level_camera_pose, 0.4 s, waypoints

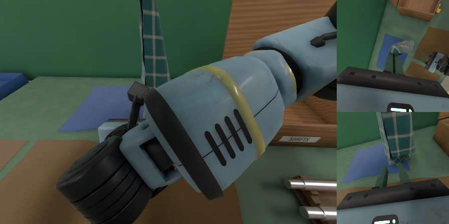R -61 242 247, 0 44 90, 100 0 -1, 28. L -63 -43 331, 23 88 42, 10 41 -91, 3. Base. Head 0 42. Camera 1228, 0 67 74, 100 0 0
R485561312500544590600500499028 L484489333523588542510541409003 B500500500 E500500

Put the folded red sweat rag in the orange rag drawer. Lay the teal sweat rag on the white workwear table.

R483560317500532595600500500028 L484489333523588542510541409004 E499500
